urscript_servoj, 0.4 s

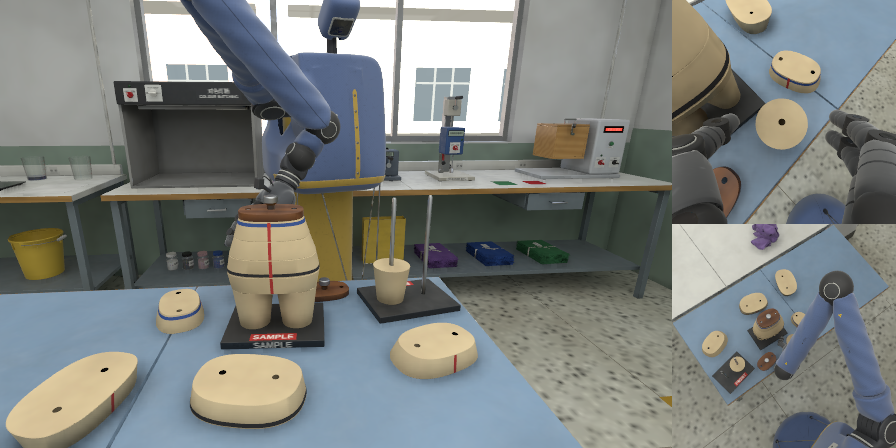R joints 121 27 -147 139 -81 -20 -12, 564 -398 120, 27 -56 -78, -90 -43 0, 119, tips 0 -71 177, 15 70 178, -15 70 178. Torso joints 680. Base. Camera 1450 -513 445, -90 34 -29, 35 94 0
servoj([2.1078, 0.4796, -2.5586, 2.4222, -1.4080, -0.3481, -0.2107])
rq_move(56)
set_thumb([0.000, -0.071, 0.177])
set_index([0.015, 0.070, 0.178])
set_middle([-0.015, 0.070, 0.178])
set_torso([0.680])
set_base([0.000, 0.000, 0.0000])

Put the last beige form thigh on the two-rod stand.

servoj([2.0002, 0.5012, -2.5577, 2.3706, -1.4280, -0.4339, -0.2073])
rq_move(109)
set_thumb([0.000, -0.058, 0.177])
set_index([0.015, 0.052, 0.178])
set_middle([-0.015, 0.048, 0.178])
set_torso([0.682])
